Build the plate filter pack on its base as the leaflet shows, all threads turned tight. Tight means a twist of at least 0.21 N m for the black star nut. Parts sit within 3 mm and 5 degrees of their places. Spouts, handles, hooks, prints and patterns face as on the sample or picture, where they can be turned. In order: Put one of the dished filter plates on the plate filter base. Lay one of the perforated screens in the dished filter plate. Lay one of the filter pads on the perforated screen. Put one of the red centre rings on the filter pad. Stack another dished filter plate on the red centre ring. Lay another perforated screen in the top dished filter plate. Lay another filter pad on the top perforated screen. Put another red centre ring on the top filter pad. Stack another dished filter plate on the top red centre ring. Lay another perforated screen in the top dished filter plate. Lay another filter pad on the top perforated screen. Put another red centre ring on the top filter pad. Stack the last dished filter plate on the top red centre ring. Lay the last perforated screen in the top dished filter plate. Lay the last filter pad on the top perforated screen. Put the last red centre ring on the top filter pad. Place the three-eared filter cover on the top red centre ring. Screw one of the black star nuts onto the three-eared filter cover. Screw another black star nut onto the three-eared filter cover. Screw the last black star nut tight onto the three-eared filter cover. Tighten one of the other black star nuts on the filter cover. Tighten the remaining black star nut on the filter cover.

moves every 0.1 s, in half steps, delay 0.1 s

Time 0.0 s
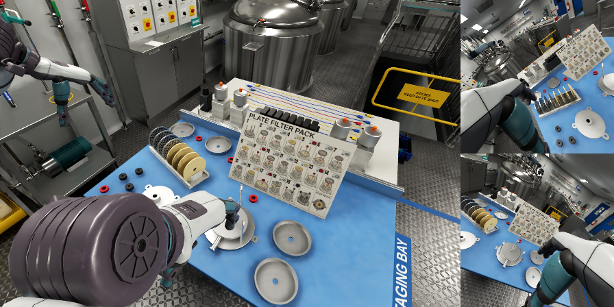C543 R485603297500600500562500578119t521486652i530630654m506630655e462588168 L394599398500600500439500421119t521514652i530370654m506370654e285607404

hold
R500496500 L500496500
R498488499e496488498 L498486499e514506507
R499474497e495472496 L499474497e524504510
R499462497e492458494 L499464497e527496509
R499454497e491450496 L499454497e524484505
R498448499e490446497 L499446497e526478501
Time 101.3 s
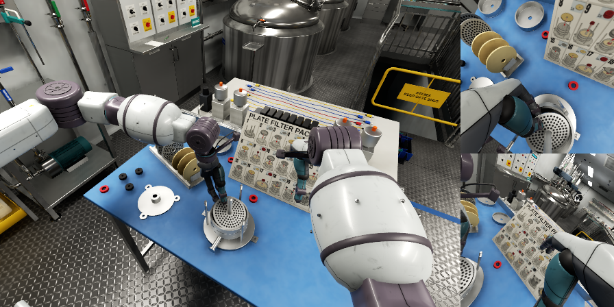C543 R551633367500600501515499599119t521472643i530644645m506645646e539588228 L495668370536571439535429439000t521451653i529431655m506433655e373599406

L488502521
L479490534504498500500t499500500i500499500m500498500
L464474542513494502500m500499500
L451456552524488501500t500505500i500495500m500495500
L438452554532484502500t500508500i500492500m500492500e453430510
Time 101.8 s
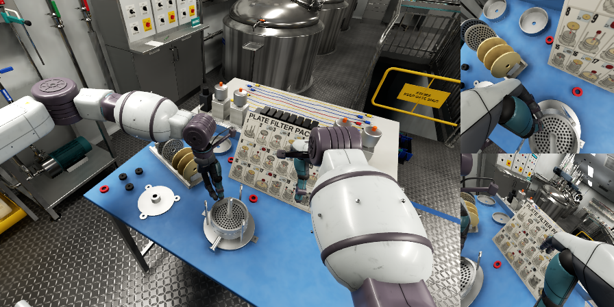C543 R551633367500600501515499599119t521472643i530644645m506645646e539588228 L491667376537573442537432437002t521453654i529429655m506431655e368596407

L432456558539484503500t500509500m500492500e447424508
L429462559539484503500e449428504
L427470560539482503500
L424478561538482505500
L424486561538482505500e458456500
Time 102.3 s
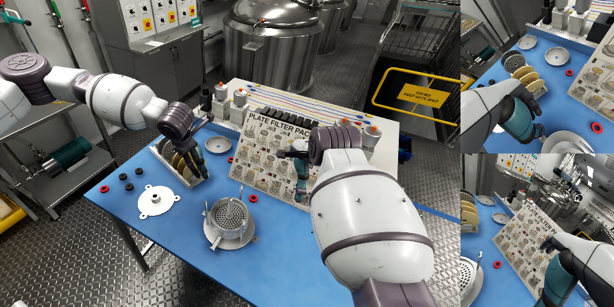C543 R551632367500600501515499599119t521472643i530644645m506645646e539587228 L475657392542587473548454425020t521462654i529422655m506422655e355580409

L424488561538482505500e461460499
L424494561539482506500e465468499
L424496561540482504500e468470498
L425508559539482503500e474480499
L428520556536482504500e482492500
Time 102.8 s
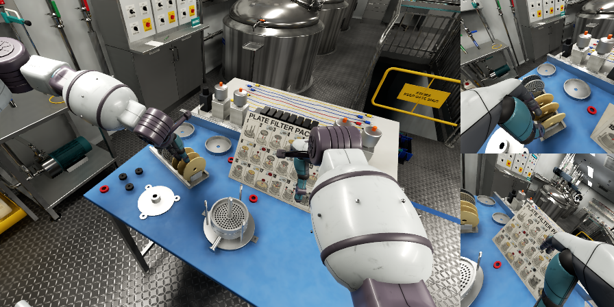C543 R551632367500600501515499599119t521472643i530644645m506645646e539588228 L455654409541591509560481423020t521462654i529421655m506422655e344571409

L442524550531484504500
L461524534522488504500e494526508
L477516520514494503500e493536510
L489510508e497530507
Le499510502
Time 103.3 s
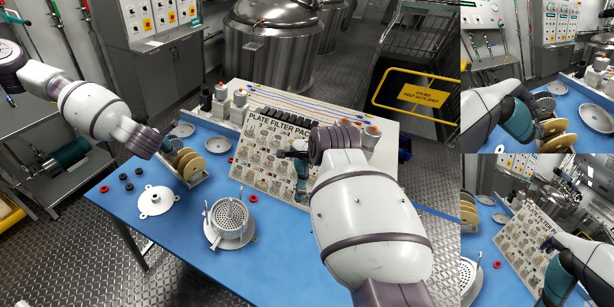C543 R551632367500600501515499599119t521472643i530644645m506645646e539588228 L442658420536587534569499427020t521462654i529421655m506422655e340574411

Re500500500
hold
hold
hold
L500502500
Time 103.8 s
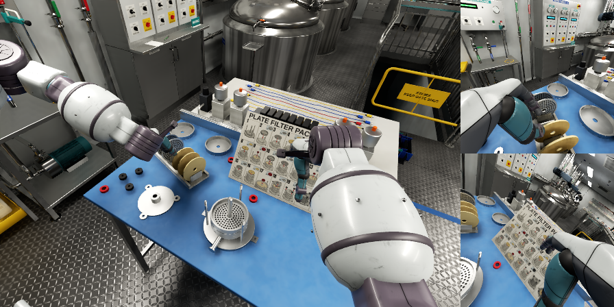C543 R551632367500600501515499599119t521472643i530644645m506644646e539587228 L442658420536587535569500428020t521462654i529421655m506422655e340574411

hold
L504508502t500498500i500502500m500502500
L510522507
L514534513
L516538517
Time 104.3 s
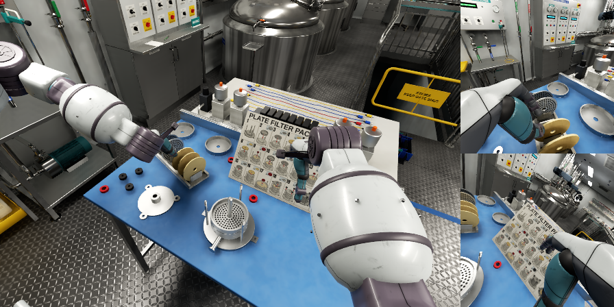C543 R551632367500600501515499599119t521472643i530644645m506644646e539588228 L442660421536587534569500428018t521461654i529423655m506423655e341575411

L514534513
L511526510
L506514505
hold
L500502500
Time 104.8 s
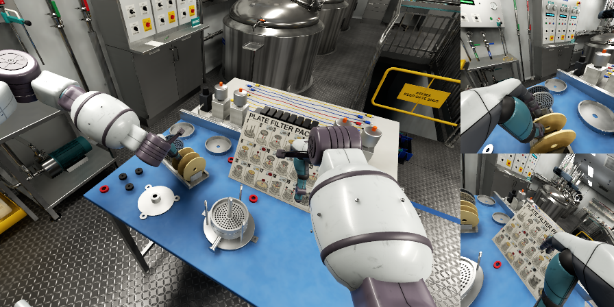C543 R551633367500600501515499599119t521472643i530644645m506644646e539588228 L446668424536587534569500428017t521461654i529423655m506423655e344581412

hold
hold
Lt500495500i500505500m500504500
Lt500494500i500507500m500506500
Lt500494499i500507499m500506499
Lt500494499i500508499m500506499
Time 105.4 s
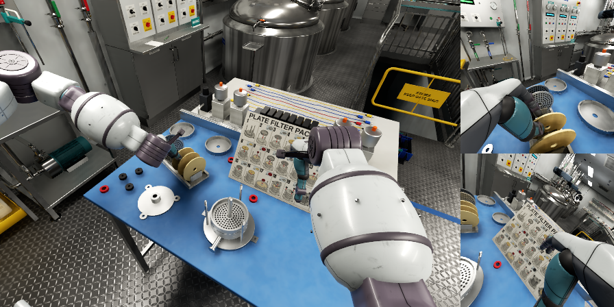C543 R551633367500600501515499599119t521472643i530644645m506644646e539588228 L446668424536587534569500428010t521457654i529427655m506427655e344581412

Lt500495500i500506500m500506500
Lt500501500i500501500
Lt500498499i500502499m500500499
Lt501493497i500505497m500500498
Lt501488496i500507497m500501498
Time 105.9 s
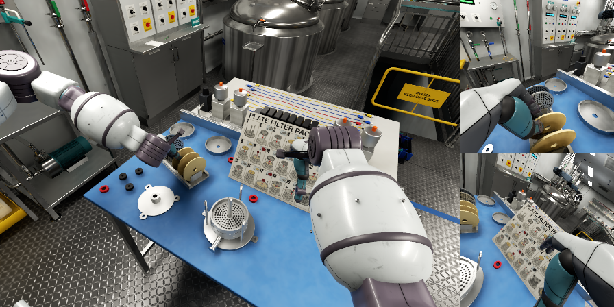C543 R551633367500600501515499599119t521472643i530644645m506644646e539588228 L445668424536587534569500428002t521455654i529433655m506433655e344581412

Lt501488496i500507497
L500490500m500503499
L500474500
L500456500i500508498
Re500502500 L498444499e487466496
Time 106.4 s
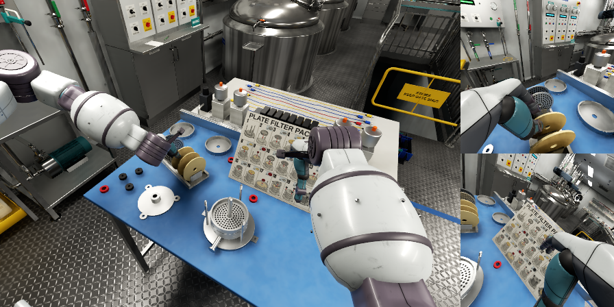C543 R551633367500600501515499599119t521472643i530644645m506644646e539588228 L446666424536587534569500428000t521453653i530433654m506432654e344580412

L494432504491502496500e464462496
L486422511480506490500e428462498
L481412517469510485500e402474499
L479408516464512483500e394482498
L484404510460512481500e405484494
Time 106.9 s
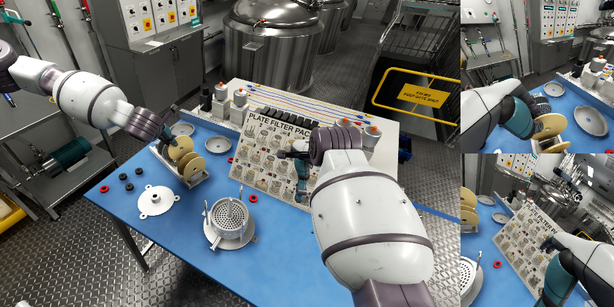C543 R551633367500600501515499599119t521472643i530644645m506644646e539588228 L444649425542588523566488426000t521453653i530434655m506432654e332572411

L495408497460514483500e426488493
L511414481461514483500e452492494
L526430466462512482500e477500498
L541454451462512482500
L550478442461512483500
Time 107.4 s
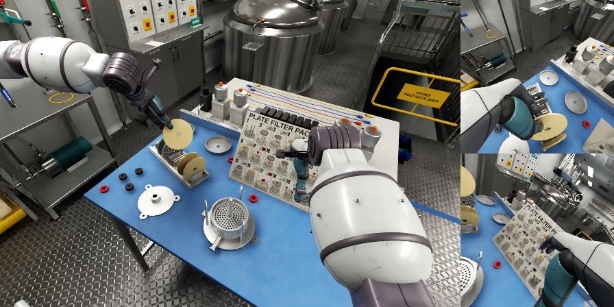C543 R551632367500600501515499599119t521472643i530644645m506644646e539588228 L445627421556582490554455429000t521453653i530434655m506432654e316569410

L557500437461514483500
L561516434460512481500e525546512
L563526435460512481500e524550514
L562532437460512481500
L562536437460514481500
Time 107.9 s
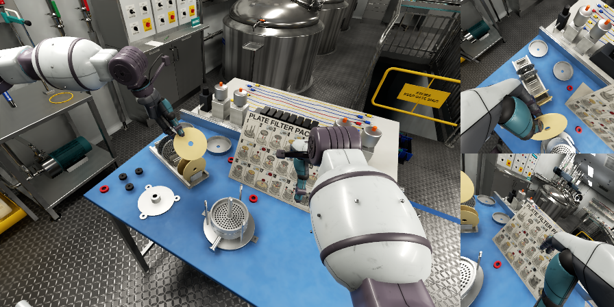C543 R551633367500600501515499599119t521472643i530644645m506644646e539588228 L459626405564565459539427444000t521453653i530434655m506432654e321578412

L561546438460512483500
L561546438461512483500
L563546439462512482500e538580505
L564548437462512482500e544586501
L564550436460512481500e546592498
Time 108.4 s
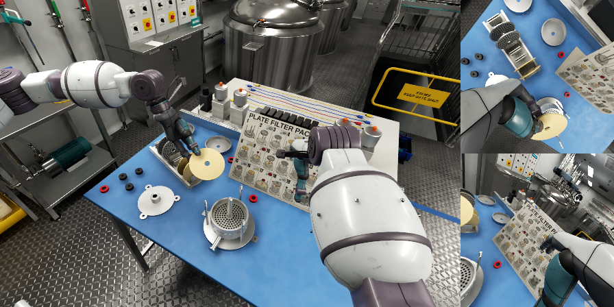C543 R551633367500600501515499599119t521472643i530644645m506644646e539588228 L474634388566537435521407468000t521453653i530434655m506432654e330596414

L565552434467510486500
L566548432480506490500
L557538441491502496500
L537530460
L518524482
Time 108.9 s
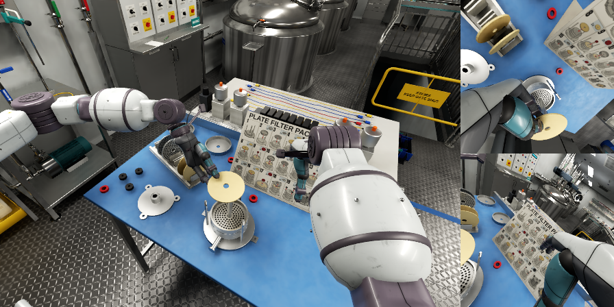C543 R551633367500600501515499599119t521472643i530644645m506644646e539588228 L490644372564515424509401489000t521453653i530434655m506432654e343613413

L505520494
L500514500
L499508502
hold
hold
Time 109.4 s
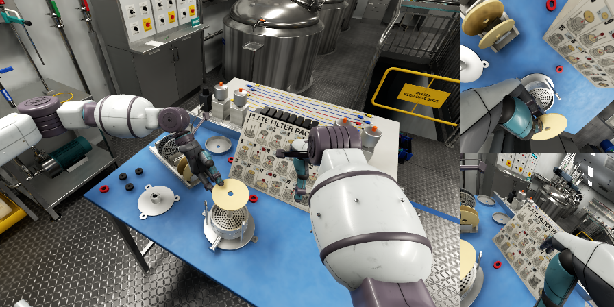C543 R551633367500600501515499599119t521472643i530644645m506644646e539588228 L492648370564514425509401489000t521453653i530434655m506432654e345616412

hold
hold
L498512499
L498522499
L498528499
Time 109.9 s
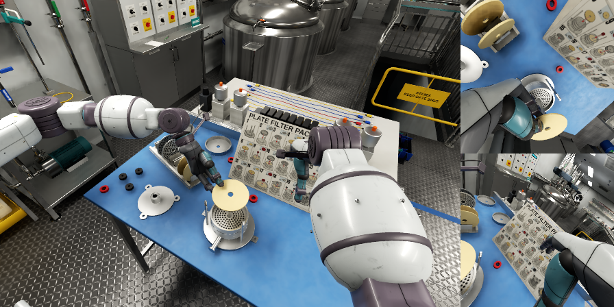C543 R551633367500600501515499599119t521472643i530644645m506644646e539588228 L492649370564514425510401489000t521453653i530434655m506432654e345616412

L500522500t502490497i499508497
L498520499
L500518500e498502499
L500512500
hold
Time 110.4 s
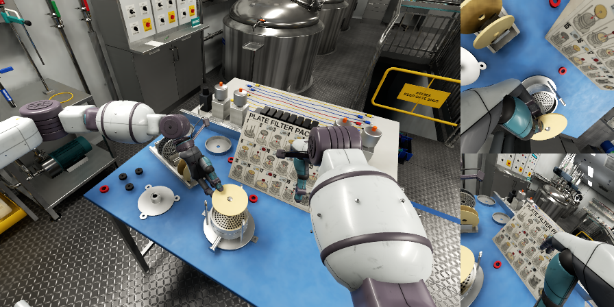C543 R551632367500600501515499599119t521472643i530644645m506644646e539588228 L492655370564514425510401489000t521453653i530434655m506432654e345619412

hold
hold
hold
L501502498505500504500
L501504498510500507500
L502508496520500514500
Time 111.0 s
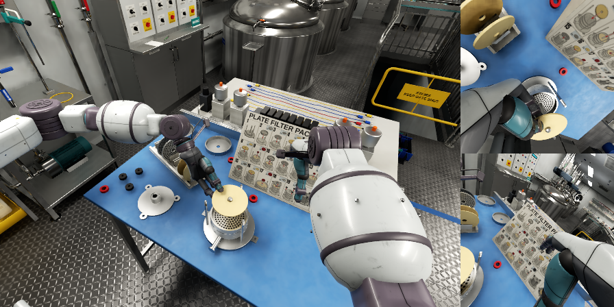C543 R551633367500600501515499599119t521472643i530644645m506644646e539588228 L492655370564517425511401487000t521453653i530434655m506432654e345618412

L502514496525500521500
L505516494530500526500
L505520494530500526500
L504524495530500526500e559432489
L504528495530500526500
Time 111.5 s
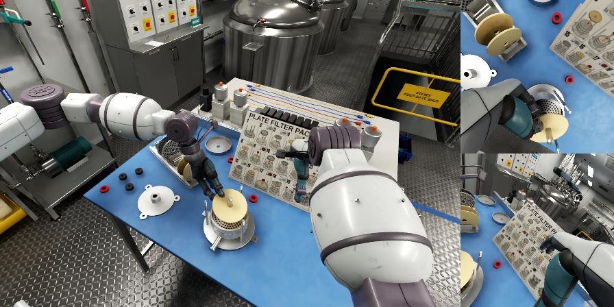C543 R551633367500600501515499599119t521472643i530644645m506644646e539588228 L493660369559544432528410467000t521453653i530434655m506432654e354605412

L504530495532500526500
L504528495530500526500
L504522495524500520500
L504516497515500514500
L502508501508500506500
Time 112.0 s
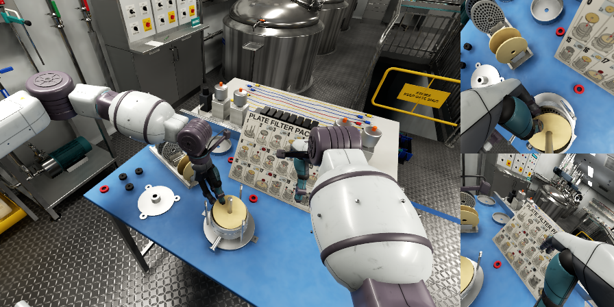C543 R551633367500600501515499599119t521472643i530644645m506644646e539588228 L493667369548568444544427448000t521453653i530433655m506431655e368593407

L500506500
L500502500502500501500
hold
hold
L499502502t501495499i500504499m500502499
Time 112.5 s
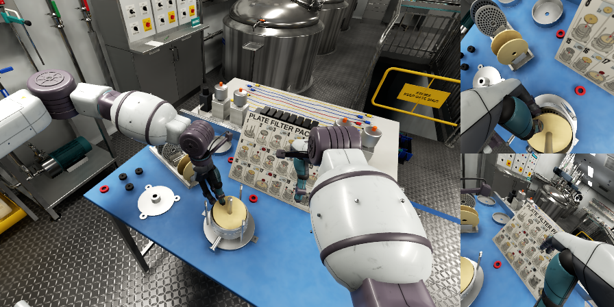C543 R551633367500600501515499599119t521472643i530644645m506644646e539588228 L493668369546571446546429446000t521453653i530433655m506431655e371591406

L496502505t500501500i500501500m500501500
L487502514i500500499m500499500
L480498524i500500499
L474482536505508498500t500499500i500499500m500498500
L474464541512516494500t500500499i500498500m500498500e464472509
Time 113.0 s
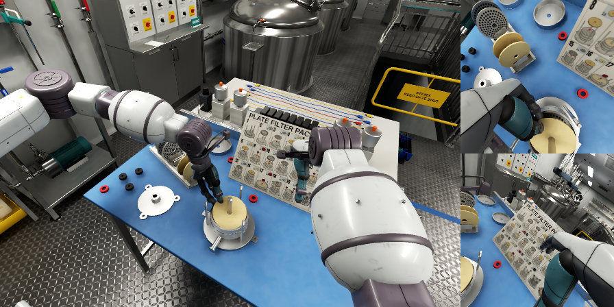C543 R551633367500600501515499599119t521472643i530644645m506644646e539588228 L490668372546571446546429446003t521455653i530432655m506430655e368591407

L479458534512518494500t500505500i500493500m500495500e468466507
L488466521509514495500t500509500i500490500m500492500
L495482511505508498500t500507501
L500494504t500503501
hold
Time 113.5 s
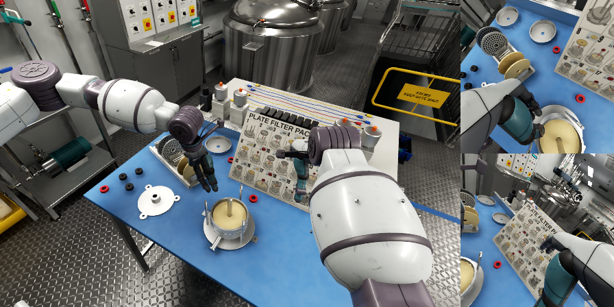C543 R551632367500600501515499599119t521472643i530644645m506644646e539588228 L486661378542573447536433436020t521463653i530422655m506422655e362586409

hold
hold
Lt500501500i500497500m500501499
Lt500512502i499485503m500509493
Lt500530502i496470502m501522471
Lt500542500i494459499m502523452
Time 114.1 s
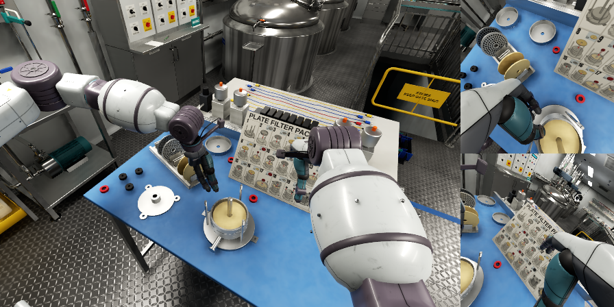C543 R551633367500600501515499599119t521472643i530644645m506644646e539588228 L486661378542573447536433436028t521469655i529412657m506428650e362586409

Lt500539496i493468496m502510453
Li496479495m501503472
Lt501511497i498491497m501502489
Lm500501494
hold
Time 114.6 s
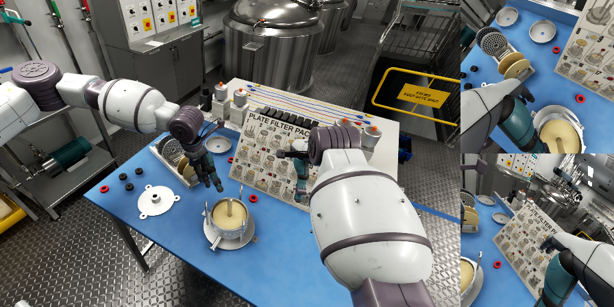C543 R551633367500600501515499599119t521472643i530644645m506644646e539588228 L486661378542573447536433436083t521513652i522371653m508447597e362586409

hold
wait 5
L503486508504504497500t499494502i499508502
L505470518509510495500t499490501i499512502
L510448538514520494500t500488501i500514501
L514440558520528492500t500488500i500512500e490468497
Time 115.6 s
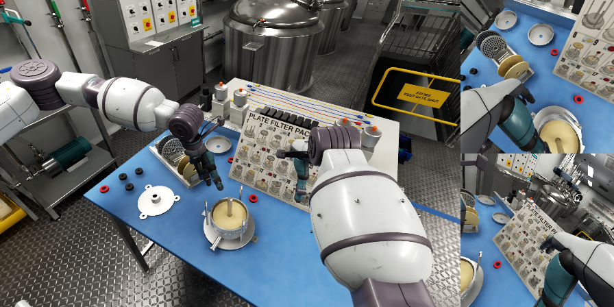C543 R551633367500600501515499599119t521472643i530644645m506644646e539588228 L487658380542574448533434433076t521509653i521378654m508446593e361584409

L518438578523532489500t500489500i500510500e490468497
L520448587524534487500t500489500i500510499e485474499
L522464597526534488500t500490499i500510493
L523478600526534488500t500490494i501511488
L524498603526534488500t502489486i503509484
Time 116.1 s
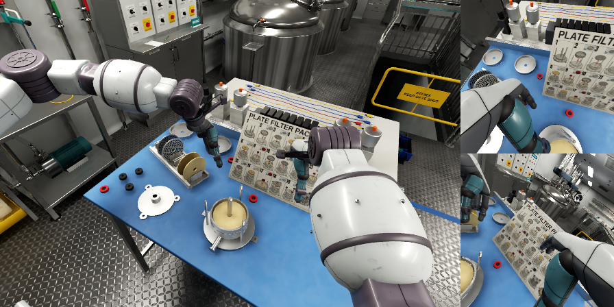C543 R551633367500600501515499599119t521472643i530644645m506644646e539588228 L491645399534581452507447416049t521491653i522397652m508446593e359578408

L525516601524534487500t502489482i502506489e495528506
L523538595525534485500t501495489i501503493e497532507
L521556586525534485500t501496493i501503497
L516576572527532486500t500498499i500501500
L514584562525532485500t500496499i500502501m500500497
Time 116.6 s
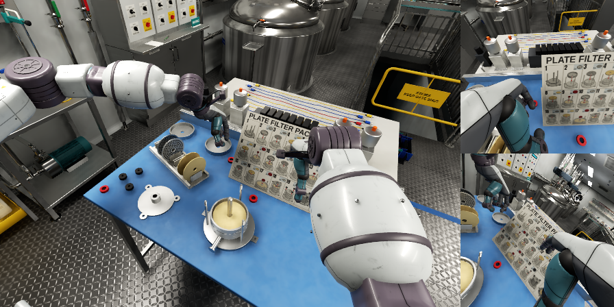C543 R551633367500600501515499599119t521472643i530644645m506644646e539588228 L496651423529587460476466409030t524477636i524408635m508446593e358585409

L513594551525534485500t500499499i500501500m500500499e492562507
L510600543525534485500t500501501i500500499e493562505
L508600533524532487500t500499500i500502498m500500499e492562503
L506598525523530489500t500500499i500500499m500500501e493566501
L503576517519524489500e493552501
